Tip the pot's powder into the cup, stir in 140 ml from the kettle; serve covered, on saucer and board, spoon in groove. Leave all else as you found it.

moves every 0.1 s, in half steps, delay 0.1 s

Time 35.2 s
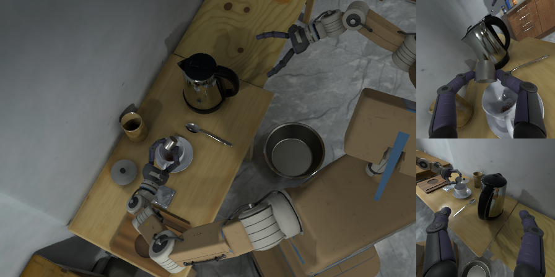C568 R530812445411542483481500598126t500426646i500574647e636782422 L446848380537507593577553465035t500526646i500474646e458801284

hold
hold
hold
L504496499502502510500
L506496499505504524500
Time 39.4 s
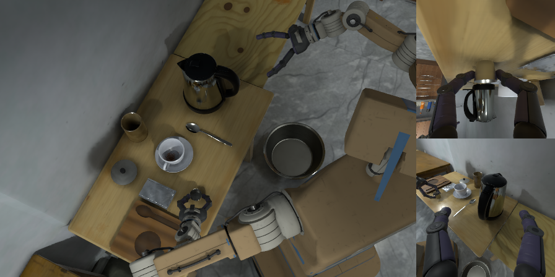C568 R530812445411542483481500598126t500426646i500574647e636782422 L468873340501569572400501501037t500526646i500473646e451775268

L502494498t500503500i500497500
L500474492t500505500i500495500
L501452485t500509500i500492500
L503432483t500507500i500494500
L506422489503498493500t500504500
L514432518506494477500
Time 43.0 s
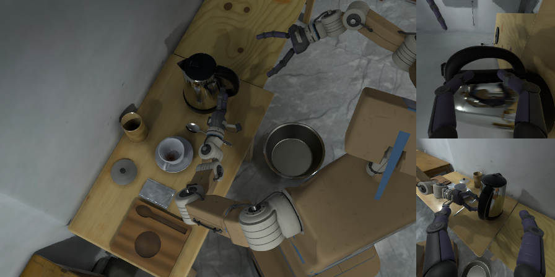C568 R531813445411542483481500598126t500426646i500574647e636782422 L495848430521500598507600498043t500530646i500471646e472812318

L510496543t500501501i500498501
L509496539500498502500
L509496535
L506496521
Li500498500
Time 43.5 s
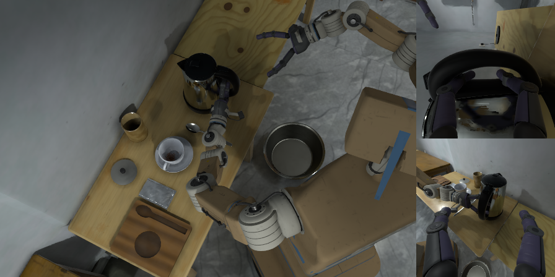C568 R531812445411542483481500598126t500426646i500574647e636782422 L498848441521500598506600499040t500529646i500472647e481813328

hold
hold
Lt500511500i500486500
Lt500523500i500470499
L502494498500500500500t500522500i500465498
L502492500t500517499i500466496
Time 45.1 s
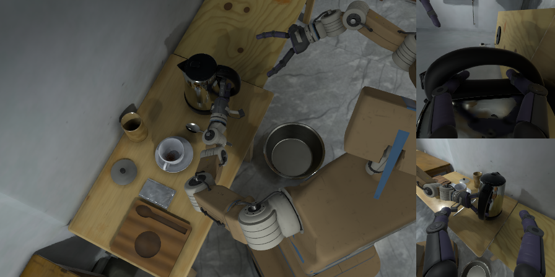C568 R530812445411542483481500598126t500426646i500574647e637782422 L498845441521500598510600498071t500548646i500461648e477811327

L502468498t500525494
Lt500526494i500448484
Lt500527494i500447484
Lt500528493
Lt500528493i500446483
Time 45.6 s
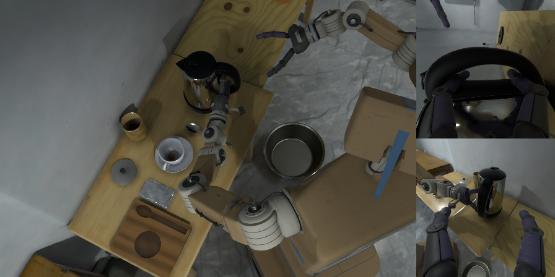C568 R530813445411542483481500598126t500426646i500574647e637782422 L498841441521500598510600498072t500550646i500461649e475810326

L502492500t500528493
Lt500529492i500445483
hold
Lt500529491i500444482
Lt500529491
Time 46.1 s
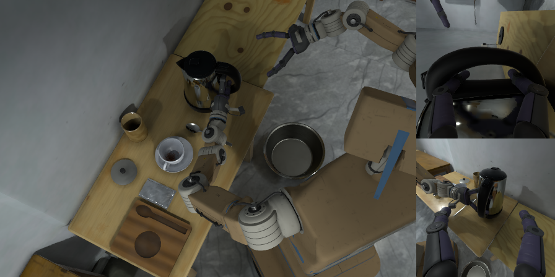C568 R530813445411542483481500598126t500426646i500574647e637782422 L498841441521499598510600499073t500551646i500462649e475810326

Lt500529491
hold
Lt500530491
Li500443481
hold
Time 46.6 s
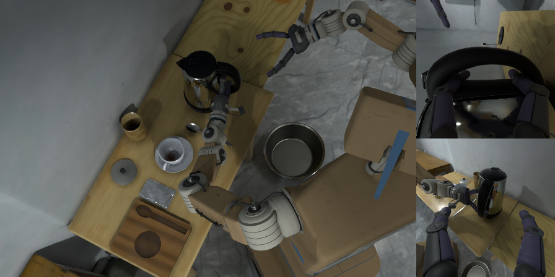C568 R530813445411542483481500598126t500426646i500574647e637782422 L498841441521499598510600499073t500552646i500462649e475810326

hold
hold
hold
hold
hold
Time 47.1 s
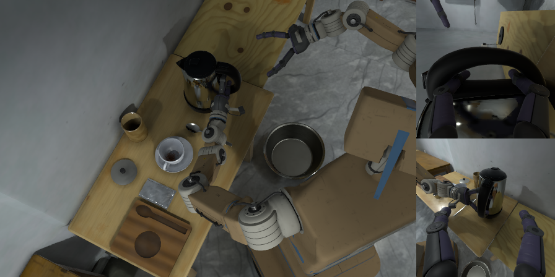C568 R530813445411542483481500598126t500426646i500574647e637782422 L498841441521499598510600499073t500552646i500462649e475810326

hold
hold
hold
hold
hold
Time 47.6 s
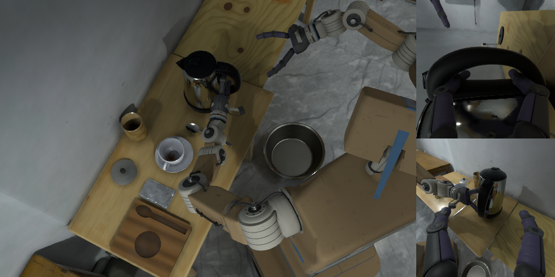C568 R530813445411542483481500598126t500426646i500574647e637782422 L498841441521499598510600499073t500552646i500462649e475810326

hold
hold
hold
L503488475499502504500
L505484450498504500500e464484472
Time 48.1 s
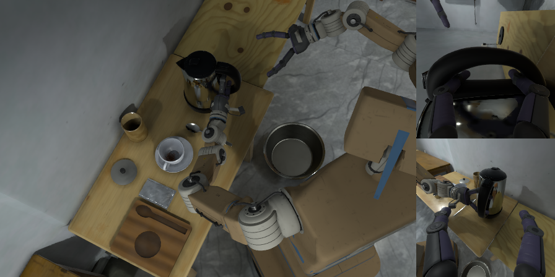C568 R530813445411542483481500598126t500426646i500574647e637782422 L498841441521499598510600499073t500552646i500462649e475810326

L507484431497504496500
L506482426499504496500
L508482423499506496500
L507482421499506496500
L509482421499506496500
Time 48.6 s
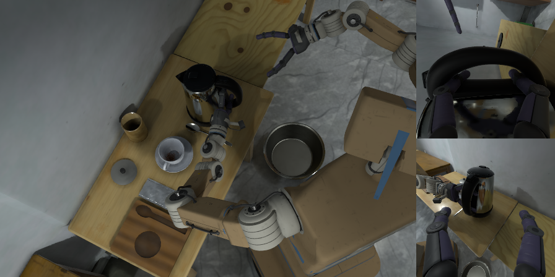C568 R530812445411542483481500598126t500426646i500574647e637782422 L499838425524500597518598496074t500552646i500462649e465807313

L510482423499506496500e473478452
L509480421499508494500
L509482421499506494500
L509482421499506494500
L510482423499506496500
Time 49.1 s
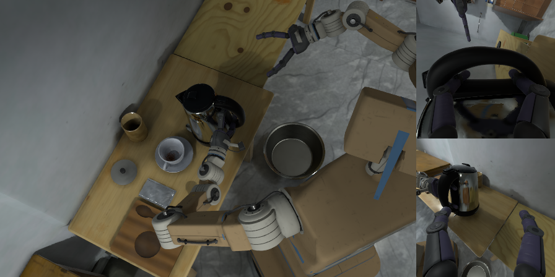C568 R530813445411542483481500598126t500426646i500574647e636782422 L500835404529500596528596492074t500552646i500462649e458802298

L510482423499506496500
L510484423501506494500
L510482423501506494500
L509482421499508494500
L508480423498506492500e489464461
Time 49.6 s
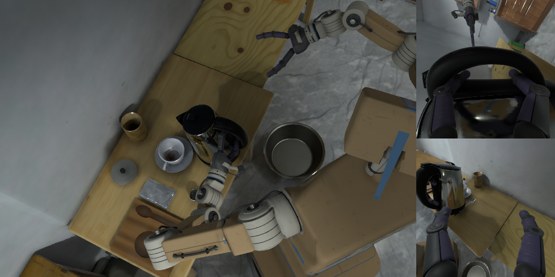C568 R530813445411542483481500598126t500426646i500574647e636782422 L502832383533498594537592488074t500552646i500462649e455795284

L504480426498506488500
L496476446497506484500
L487474466494504481500
L481472487494502479500
L480474502494500479500
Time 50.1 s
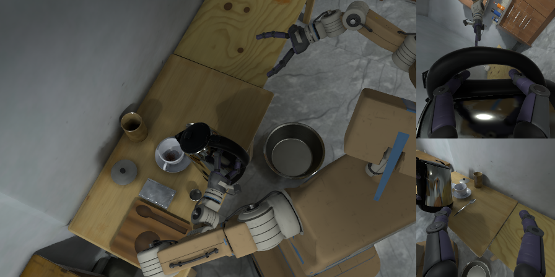C568 R530812445411542483481500598126t500426646i500574647e636782422 L500828367537497593553583482074t500552646i500462649e453786274

L483478505494500481500
L487480505495500483500
L490482502495500483500
L492482502495500483500
L494486503495500485500
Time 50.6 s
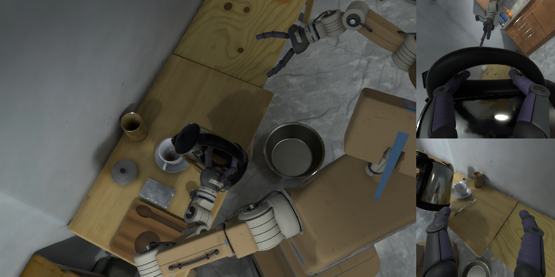C568 R530812445411542483481500598126t500426646i500574647e636782422 L495824368536494593570567477074t500552646i500462649e452783273

L493490503495500487500
L492492502493500487500
L490490502493500487500
L491490504495500487500
L493492503496500489500
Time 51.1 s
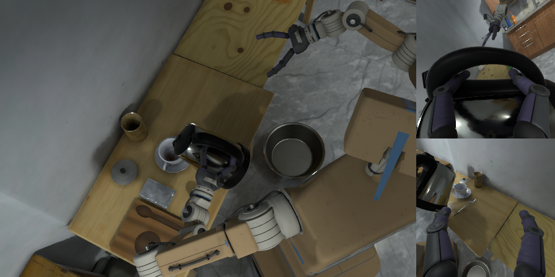C568 R530813445411542483481500598126t500426646i500574647e636782422 L493823369536494593579555473074t500552646i500462649e452783273

L498494500497498493500
hold
L504492499500500502500
hold
L502492500
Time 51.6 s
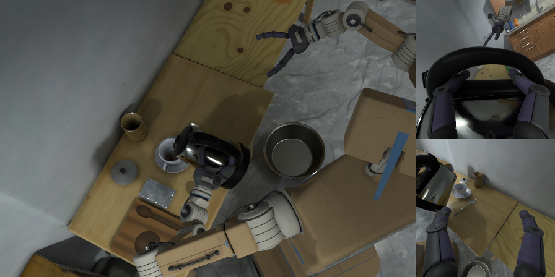C568 R530812445411542483481500598126t500426646i500574647e636782422 L491823369535493593583548472074t500552646i500462649e452783273

hold
hold
hold
hold
hold
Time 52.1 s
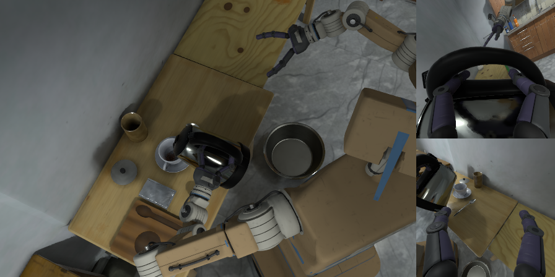C568 R530812445411542483481500598126t500426646i500574647e636782422 L491823370535493593583549473074t500552646i500462649e452783273

hold
hold
hold
hold
hold
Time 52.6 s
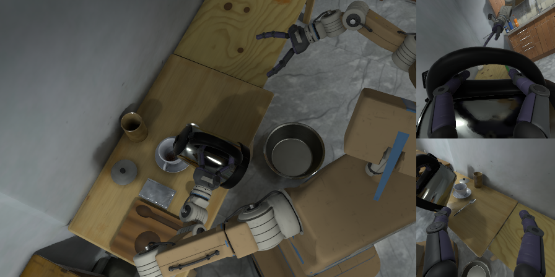C568 R530813445411542483481500598126t500426646i500574647e636782422 L491823370535493593583549473074t500552646i500462649e452783273

hold
hold
hold
hold
hold
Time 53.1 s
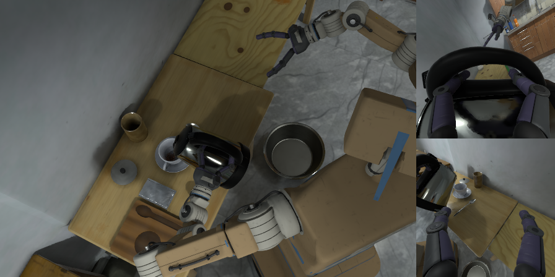C568 R530813445411542483481500598126t500426646i500574647e636782422 L491823370535493593583549473074t500552646i500462649e452783273

hold
hold
hold
hold
hold
